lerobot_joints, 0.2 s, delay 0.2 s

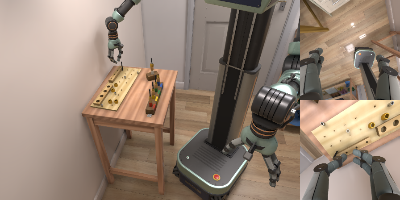R joints -30 63 66 81 -50 -30, 240 -657 129, 5 1 -100, 100 3 5, 13, tips 0 -16 146, 12 14 147, -12 15 147. L joints 22 15 86 15 -108 89, 524 334 269, 0 0 -100, 0 -100 0, 126, tips 0 75 145, 12 -74 147, -12 -74 147. Torso joints 938. Base. Camera 972 410 850, -52 -56 -65, -69 72 -6
{"right_j1.pos": -30.0, "right_j2.pos": 62.7, "right_j3.pos": 66.4, "right_j4.pos": 80.5, "right_j5.pos": -49.6, "right_j6.pos": -30.3, "right_grip.pos": 11, "right_thumb_x.pos": 0.0, "right_thumb_y.pos": -15.9, "right_thumb_z.pos": 145.8, "right_index_x.pos": 11.5, "right_index_y.pos": 14.4, "right_index_z.pos": 146.5, "right_middle_x.pos": -11.5, "right_middle_y.pos": 14.8, "right_middle_z.pos": 147.0, "left_j1.pos": 22.1, "left_j2.pos": 15.2, "left_j3.pos": 86.2, "left_j4.pos": 14.9, "left_j5.pos": -108.5, "left_j6.pos": 89.0, "left_grip.pos": 100, "left_thumb_x.pos": 0.0, "left_thumb_y.pos": 75.1, "left_thumb_z.pos": 145.4, "left_index_x.pos": 11.5, "left_index_y.pos": -74.1, "left_index_z.pos": 146.5, "left_middle_x.pos": -11.5, "left_middle_y.pos": -74.1, "left_middle_z.pos": 146.5, "t1.pos": 937.5, "forward.pos": 0.0, "left.pos": 0.0, "turn_left.pos": 0.0}

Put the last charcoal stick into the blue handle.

{"right_j1.pos": -30.3, "right_j2.pos": 59.7, "right_j3.pos": 55.8, "right_j4.pos": 86.3, "right_j5.pos": -46.3, "right_j6.pos": -36.5, "right_grip.pos": 11, "right_thumb_x.pos": 0.0, "right_thumb_y.pos": -16.0, "right_thumb_z.pos": 145.0, "right_index_x.pos": 11.5, "right_index_y.pos": 14.3, "right_index_z.pos": 146.6, "right_middle_x.pos": -11.5, "right_middle_y.pos": 14.7, "right_middle_z.pos": 147.1, "left_j1.pos": 22.2, "left_j2.pos": 15.2, "left_j3.pos": 86.0, "left_j4.pos": 14.9, "left_j5.pos": -108.4, "left_j6.pos": 88.9, "left_grip.pos": 100, "left_thumb_x.pos": 0.0, "left_thumb_y.pos": 75.2, "left_thumb_z.pos": 145.4, "left_index_x.pos": 11.5, "left_index_y.pos": -74.1, "left_index_z.pos": 146.5, "left_middle_x.pos": -11.5, "left_middle_y.pos": -74.1, "left_middle_z.pos": 146.5, "t1.pos": 937.5, "forward.pos": 0.0, "left.pos": -0.1, "turn_left.pos": 0.0}
